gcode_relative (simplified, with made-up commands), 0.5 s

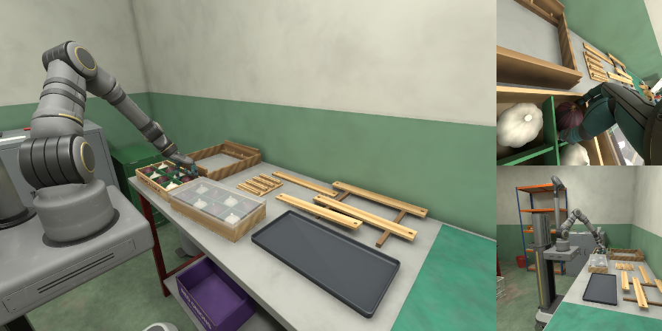R 429 197 811, -3 4 -100, 73 -69 -5, 39, tips 13 4 105, 12 74 106, 5 37 62. Base. Camera 43 -596 1204, 62 69 -38, 73 -68 -4

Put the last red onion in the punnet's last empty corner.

G91 G1 X-18.1 Y12.5 Z58.9 A0.5 B-1.7 C-2.9 S60.6
M100 (thumb) -0.1 -15.2 -1.0
M100 (index) 1.0 15.6 -1.9
M100 (middle) 0.0 0.0 1.0
